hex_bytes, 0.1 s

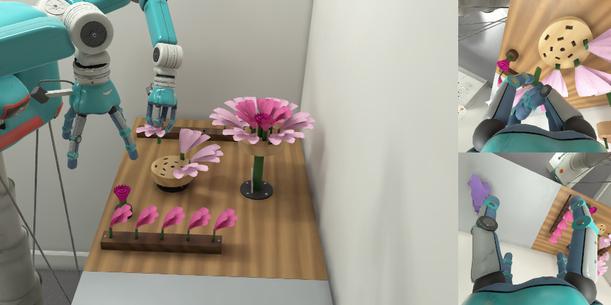R -213 499 838, 0 100 0, 43 0 90, 126, tips 0 -73 123, 72 0 123, 0 72 123, -72 0 123. L -169 758 1353, -9 92 -38, 21 39 90, 0, tips 0 -23 79, 9 0 123, 0 6 96, -9 0 123. Base. Camera 946, 2 52 85, 100 -4 0

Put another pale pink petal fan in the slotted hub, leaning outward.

8008008008008008000008008008008008008008008008008008008007D681E8BD7F183089AFFF800800800800800800800800800800800800800800800
